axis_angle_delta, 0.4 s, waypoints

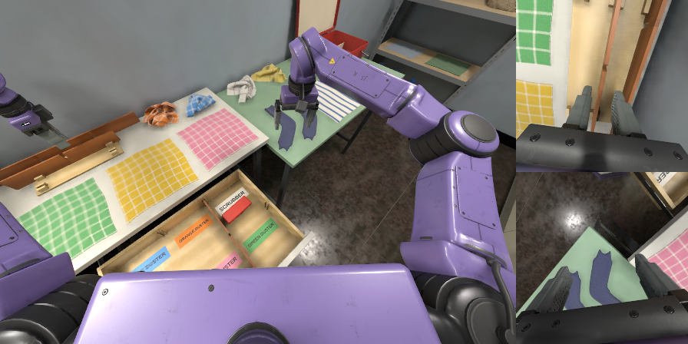R 552 -130 250, 0 0 -100, -5 100 0, 94. L 530 644 216, 0 0 -100, 77 64 0, 32. Base. Camera 119 -2 650, 53 -2 -85, -3 -100 0

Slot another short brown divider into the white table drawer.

right position: 0.0 0.0 0.0
left position: 0.1 0.0 -5.5; rotation: 0.81 0.35 -0.46 0.3
base: 0.0 0.0 0.0
